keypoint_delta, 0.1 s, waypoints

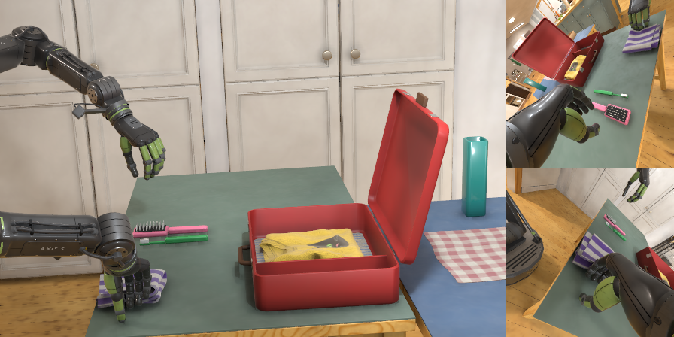R -277 654 1365, 0 100 6, -4 -6 100, 34, tips 15 22 124, 21 71 125, 4 71 125, -13 72 121, -28 74 110. L -294 527 1841, 8 100 0, -77 6 63, 30, tips 15 -24 124, 21 -69 125, 4 -70 125, -12 -70 122, -28 -72 109. Base. Camera 672, -1 28 96, 100 5 0

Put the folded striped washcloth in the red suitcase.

R500500507499501500499498509t500500500i500501500m500500500r500500500l500500500 L500500500497500503504499497t500501500i500499500m500500500r500500500l501500500 B500500500
